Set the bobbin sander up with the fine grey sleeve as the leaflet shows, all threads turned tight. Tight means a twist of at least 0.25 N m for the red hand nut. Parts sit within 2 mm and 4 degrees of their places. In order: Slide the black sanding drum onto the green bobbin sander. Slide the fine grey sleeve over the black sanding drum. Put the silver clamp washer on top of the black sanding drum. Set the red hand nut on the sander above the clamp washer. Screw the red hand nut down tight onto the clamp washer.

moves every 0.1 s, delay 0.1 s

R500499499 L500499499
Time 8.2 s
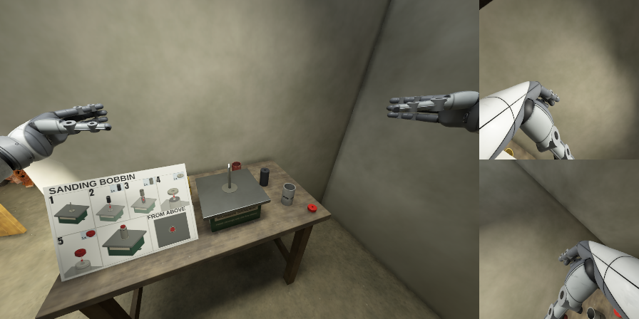C530 R595518348422511562563513577104t509490633i525612635m507613635r489613631e644587271 L414525349578494562563509422104t509510633i525388635m506387635r489387631e351589248

L503494496
L509486491
L516476485
L521469481
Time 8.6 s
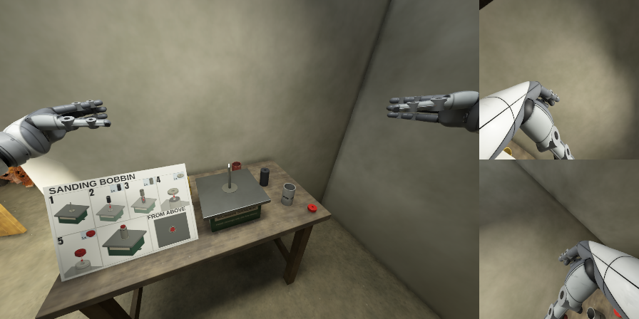C530 R595518348422511562563513577104t509490633i525612635m507613635r489613631e644587271 L417521347578494562563509422104t509510633i525388635m506387635r489387631e351587249

L523465479
L524462477
L525461477
L526462477
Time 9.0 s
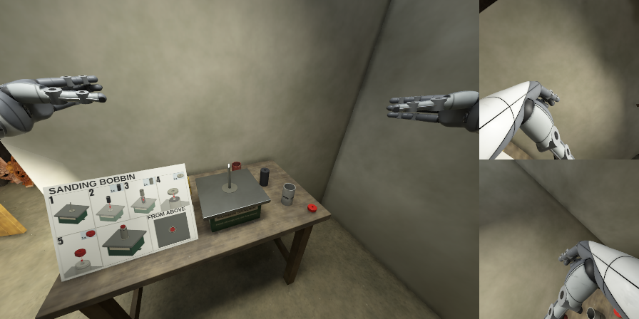C530 R595518348422511562563513577104t509490633i525612635m507613635r489613631e644587271 L427506338578494562563509423104t509510633i525388635m506387635r489387631e349572255

L525462477
L523464478
L519469481
L515476484
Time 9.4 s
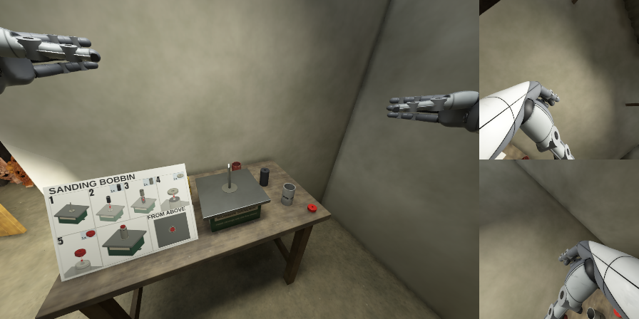C530 R595518348422511562563513577104t509490633i525612635m507613635r489613631e644587271 L437490329578494563563509423104t509510633i525388635m506387635r489387631e349551260

L509485490
L503493495
hold
hold
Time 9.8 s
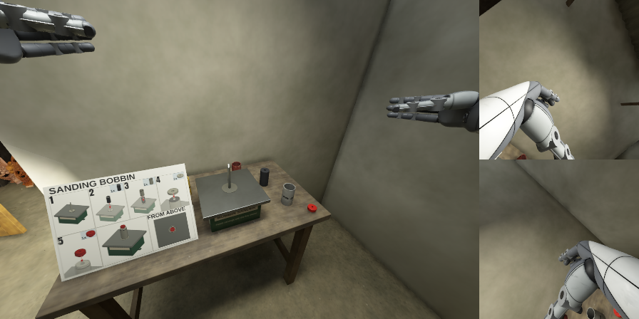C530 R595518348422511562563513577104t509490633i525612635m507613635r489613631e644587271 L441485326578495562563509423104t509510633i525388635m506387635r489387631e350541262

hold
hold
hold
L500499498
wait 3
B500501496
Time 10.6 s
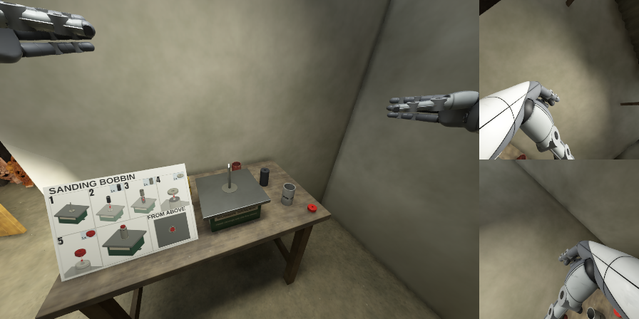C530 R595518348422511562563513577104t509490633i525612635m507613635r489613631e644587271 L441485326578495562563509422104t509510633i525388635m506387635r489387631e350541262

B501503486
B503505472
L499499499 B504508458
B505511446
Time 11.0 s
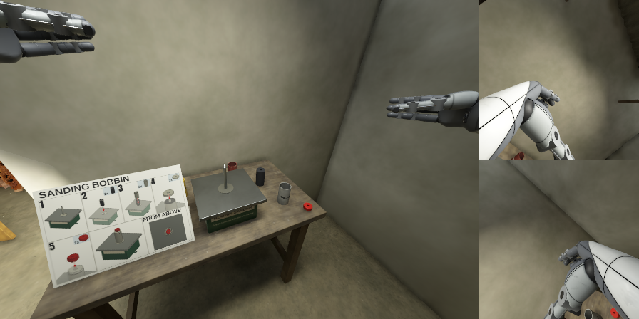C530 R595518348422511562563513577104t509490633i525612635m507613635r489613631e644587271 L441485326578494562563509422104t509510633i525388635m506387635r489387631e350541262

B506512437
B507513431
B507514427
B507514427
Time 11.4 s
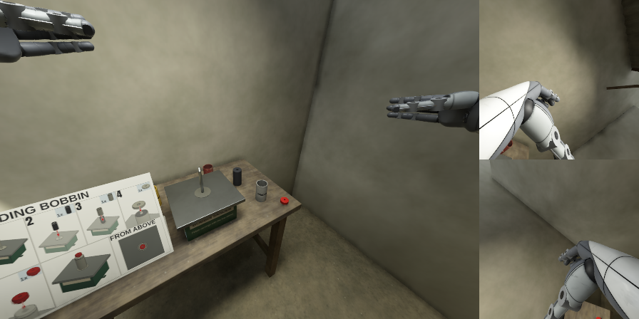C530 R595518348422511562563513577104t509490633i525612635m507613635r489613631e644587271 L441485326578495562562509422104t509510633i525388635m506387635r489387631e350541262

B507513429
B506512435
B505511442
B504509453
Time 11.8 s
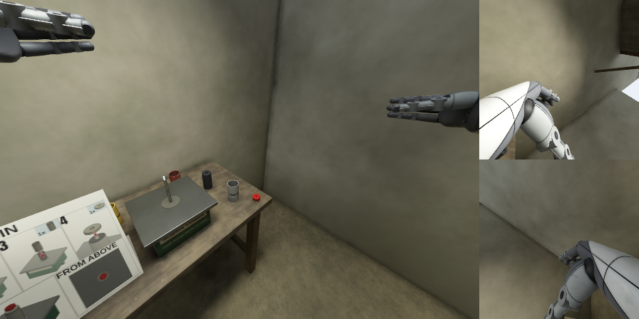C530 R595518348422511562563513577104t509490633i525612635m507613635r489613631e644587271 L441485326578495562562509422104t509510633i525388635m506387635r489387631e350541262

B503507466
B502504480
hold
hold
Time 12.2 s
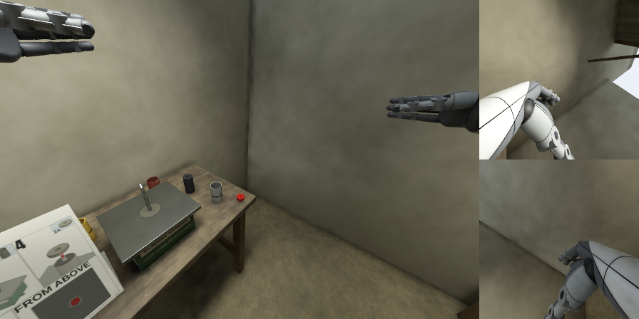C530 R595518348422511562563513577104t509490633i525612635m507613635r489613631e644587271 L441485326578495562562509422104t509510633i525388635m506387635r489387631e350541262

hold
hold
hold
L499508508498499503500t500497501i500503501m500503500r500503500
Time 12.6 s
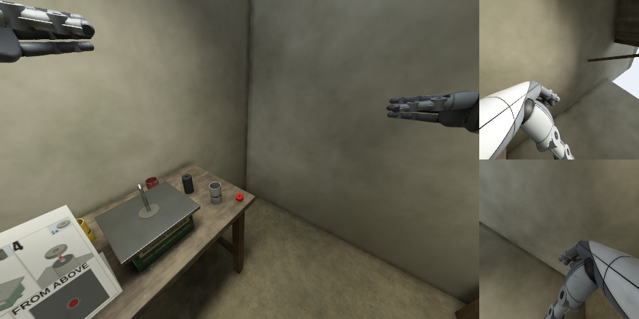C530 R595518348422511562563513577104t509490633i525612635m507613635r489613631e644587271 L441485326578495562563509422104t509510633i525388635m506387635r489387631e350541262

L498516517495498507500t501494501i500506501m500506500r500506500
L497524526492497511500t501491500i500509500m500509500r500509500
L497530532491496513500t502490500i500510500m500510500r500510500
L497533536490496514500t502491499i500509499m500511500r500510500
